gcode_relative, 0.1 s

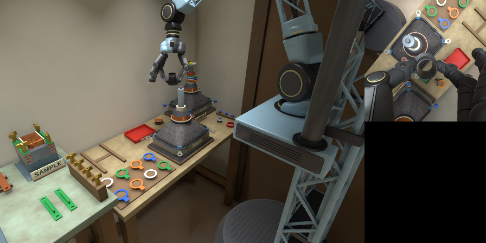R 564 170 318, -24 25 -94, 72 70 0, 30, tips 0 -27 175, 30 95 176, 0 27 178, -30 95 176. Camera -208 834 646, 64 -60 -48, -69 -73 -1

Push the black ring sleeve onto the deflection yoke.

G91 G1 X-15.4 Y1.6 Z9.1 A-0.2 B0.2 C0.7 S15.7
